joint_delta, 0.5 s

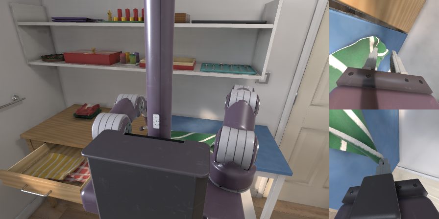R joints 10 62 25 66 0 -26 -95, 689 -297 917, 79 -14 -59, 60 -2 80, 2. L joints 3 84 13 50 0 -20 -83, 727 220 844, 80 4 -60, 59 15 79, 37. Torso joints 805. Base. Camera -392 -88 1537, 88 20 -42, 23 -97 1

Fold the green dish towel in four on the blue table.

R500499500501500500500498 L499390562613504435498500 B500500500
